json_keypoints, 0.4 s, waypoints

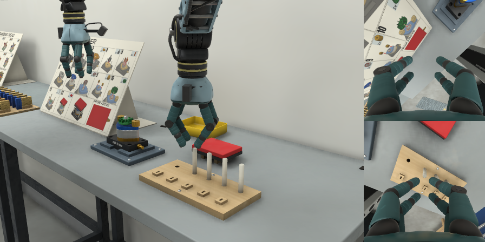R 358 -303 984, 0 0 -100, 50 -87 0, 16, tips 18 -16 131, 19 16 131, -19 16 131, -19 -16 131. L 372 162 1071, 0 -1 -100, -79 -61 0, 44, tips 19 30 131, 19 -30 131, -19 -31 131, -19 30 131. Base. Camera -198 -835 1258, 67 68 -29, 71 -70 -1
{"right": {"points": [357.9, -302.7, 1103.7, 348.7, -287.0, 983.7, 366.8, -318.5, 983.7], "thumb": [18.2, -16.2, 131.4], "index": [18.6, 16.5, 131.2], "middle": [-18.6, 16.4, 130.9], "ring": [-18.6, -16.2, 131.0]}, "left": {"points": [371.3, 163.5, 1191.1, 346.2, 142.8, 1071.2, 397.4, 182.0, 1071.0], "thumb": [18.6, 30.3, 130.9], "index": [18.6, -30.4, 131.2], "middle": [-18.6, -30.8, 131.4], "ring": [-18.6, 30.1, 131.1]}, "base": [0.0, 0.0, 0.000]}

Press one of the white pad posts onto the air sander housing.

{"right": {"points": [357.8, -303.0, 1103.3, 348.5, -287.2, 983.3, 366.6, -318.7, 983.3], "thumb": [18.3, -16.4, 131.4], "index": [18.6, 16.3, 131.5], "middle": [-18.6, 16.9, 131.3], "ring": [-18.6, -17.1, 131.4]}, "left": {"points": [373.8, 189.6, 1189.4, 348.7, 169.8, 1069.4, 399.4, 208.8, 1069.4], "thumb": [18.6, 29.6, 130.9], "index": [18.6, -30.3, 131.3], "middle": [-18.6, -31.1, 131.3], "ring": [-18.6, 30.1, 131.2]}, "base": [0.2, -0.2, 0.000]}
